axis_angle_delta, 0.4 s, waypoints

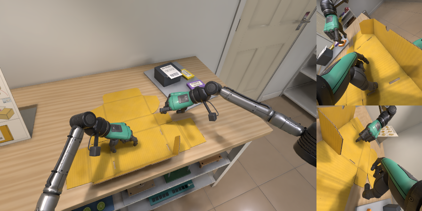R 614 -169 64, 38 10 -92, 13 98 16, 29, tips 16 16 107, 16 77 107, 6 44 74, -10 40 66, -21 39 59. L 543 61 17, 1 1 -100, 0 100 1, 46, tips 15 -6 125, 15 -89 125, 6 -44 73, -10 -40 65, -22 -40 59. Base. Camera 183 72 614, 64 -27 -72, -35 -94 3

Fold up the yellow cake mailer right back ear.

right position: 2.1 -0.7 -5.3; rotation: -0.47 -0.37 0.80 11.2; gripper: 2.9; thumb: 0.0 -0.1 -0.1; index: 0.0 0.1 0.0; middle: 0.0 0.0 0.0; ring: 0.0 0.0 0.0; little: 0.0 0.0 0.0
left position: -0.1 0.3 -1.4; rotation: 0.92 0.29 -0.25 1.8; gripper: 4.7; thumb: 0.0 0.1 0.0; index: 0.0 0.0 0.1; middle: 0.0 0.0 0.0; ring: 0.0 0.0 -0.1; little: 0.0 0.0 0.0
base: 0.0 0.0 0.0
